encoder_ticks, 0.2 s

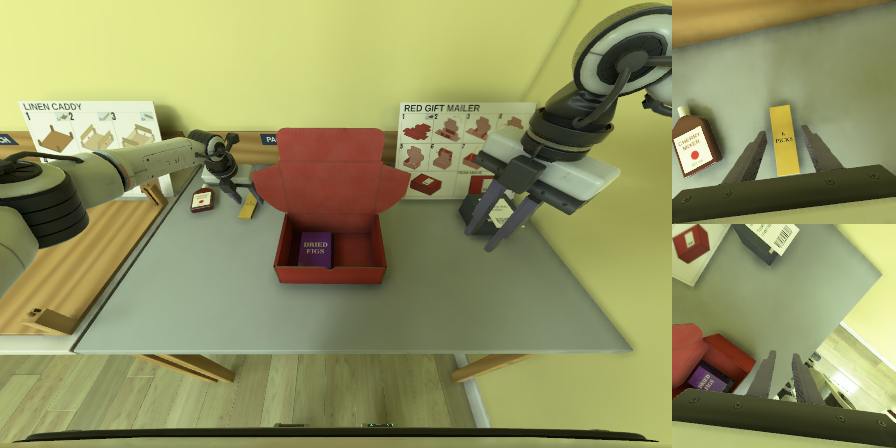R joints 115 58 -102 115 -74 94 -64, 395 -256 223, -1 0 -100, -86 -50 0, 30. L joints 85 25 -107 43 -85 54 -164, 708 287 27, 35 -2 -94, -5 -100 0, 64. Torso joints 360. Base. Head 0 48. Camera 149 0 527, 67 0 -74, 0 -100 0
3359,2711,893,3361,1212,3114,1320,30,3010,2335,832,2535,1083,2660,184,64,360,0,0,2048,2048,2594

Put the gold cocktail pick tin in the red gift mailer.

3359,2711,893,3361,1212,3114,1320,30,3000,2330,832,2528,1081,2650,184,64,360,0,0,2048,2047,2594
